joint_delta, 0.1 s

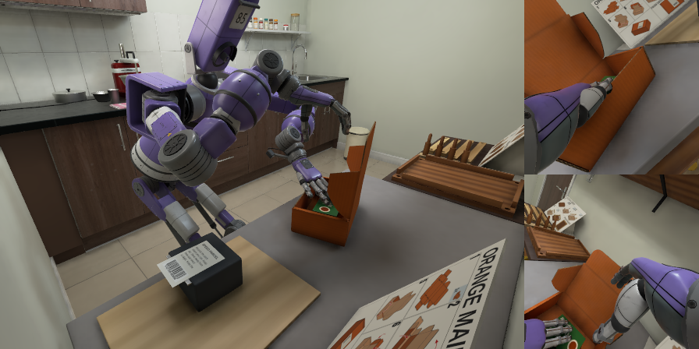R joints 109 37 -48 121 51 -92 48, 552 -73 1034, 27 9 -96, 91 29 29, 85, tips 15 -4 124, 21 97 125, 4 96 125, -12 97 122. L joints 111 35 -99 120 27 -61 74, 502 -10 779, 15 -8 -99, -87 47 -17, 30, tips 55 -104 74, 27 -144 97, 4 -154 102, -18 -145 97. Torso joints 307. Base. Camera 728 -759 1238, -42 80 -43, 88 47 0

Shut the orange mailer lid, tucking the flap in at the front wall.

R575408480362507469472499t500501500i500500500m500500500r500500500 L506488492481542498483485t504501500i500500500m500521519r500500500
